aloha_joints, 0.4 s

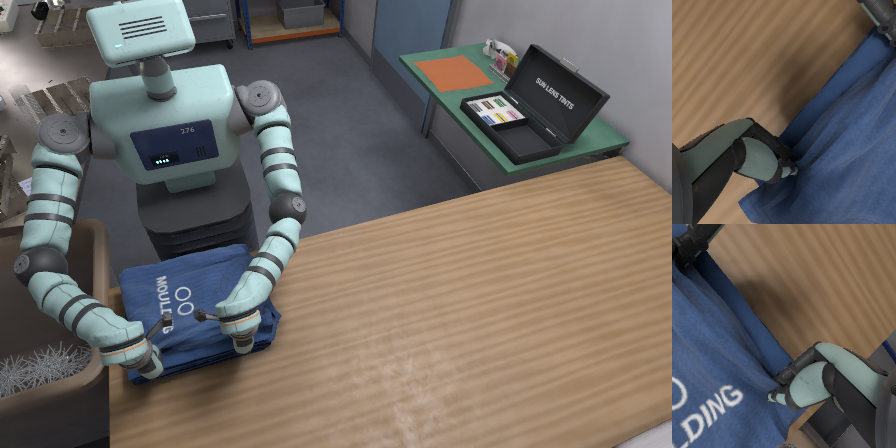R joints 66 31 -44 67 115 -134 86, 510 -153 78, -74 -4 -67, 67 4 -74, 1, tips 13 28 105, 18 43 106, 2 42 106. L joints 73 12 -40 49 105 -133 87, 519 38 77, -75 3 -66, -66 3 75, 0, tips 13 -32 105, 18 -42 106, 3 -40 106. Torso joints 245. Base. Camera 1014 66 985, -61 25 -75, 35 94 3
[1.269, 0.210, -0.698, 0.863, 1.831, -2.314, 1.514, 0.00, 0.013, -0.032, 0.105, 0.018, -0.042, 0.106, 0.003, -0.040, 0.106, 1.146, 0.545, -0.767, 1.170, 2.016, -2.334, 1.495, 0.02, 0.013, 0.028, 0.105, 0.018, 0.043, 0.106, 0.002, 0.042, 0.106, 0.245, 0.000, 0.000, 0.000]

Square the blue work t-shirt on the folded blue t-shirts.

[1.275, 0.207, -0.696, 0.848, 1.826, -2.310, 1.504, 0.00, 0.019, -0.072, 0.081, 0.014, -0.016, 0.089, 0.005, -0.026, 0.096, 1.145, 0.543, -0.765, 1.167, 2.010, -2.330, 1.490, 0.00, 0.019, 0.069, 0.082, 0.013, 0.014, 0.089, 0.005, 0.028, 0.097, 0.245, 0.000, 0.000, 0.000]
